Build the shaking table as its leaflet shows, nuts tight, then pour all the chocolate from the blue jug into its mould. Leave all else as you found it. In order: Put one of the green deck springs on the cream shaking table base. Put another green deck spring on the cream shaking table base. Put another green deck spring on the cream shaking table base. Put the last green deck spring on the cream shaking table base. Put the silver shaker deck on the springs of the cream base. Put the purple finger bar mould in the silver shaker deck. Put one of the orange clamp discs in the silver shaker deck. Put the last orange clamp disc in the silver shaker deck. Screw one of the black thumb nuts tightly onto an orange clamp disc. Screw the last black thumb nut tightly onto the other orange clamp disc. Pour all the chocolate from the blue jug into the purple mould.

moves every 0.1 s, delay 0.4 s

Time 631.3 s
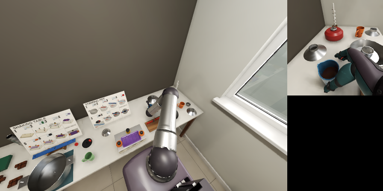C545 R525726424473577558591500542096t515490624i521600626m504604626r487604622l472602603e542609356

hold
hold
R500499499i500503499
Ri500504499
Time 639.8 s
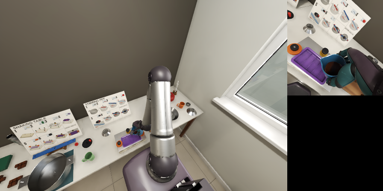C545 R485702342500599489445509583068t516510625i520594627m505590625r487588622l472591608e514562338

R498501498504500491500
R499501498504500492500
R499501498504500492500
R499501498504500493500
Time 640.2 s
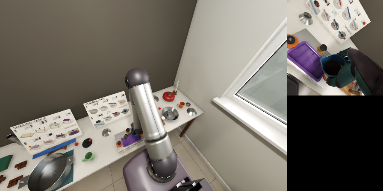C545 R485702342520598499447511584068t516510625i520594627m505591625r487588622l472591608e492561330

R498501498504500493500
R498501498504500493500
R498502498504500492500
R498502498504500492500
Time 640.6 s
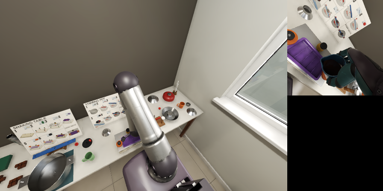C545 R484703341530595504448513585068t516510625i520594627m505591625r487588622l472591608e480562324

R498502498504500492500
R499502498504500493500
R499502498504500493500
R499502498504500493500
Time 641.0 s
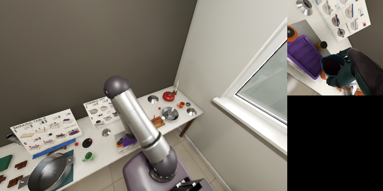C545 R483704341537592508449513585068t516510625i520594627m505591625r487588622l472591608e473564320

R498502498504500493500
R498502498504500492500t499531494i501494501r500501500
R498502498503500493500
R499501499502500495500
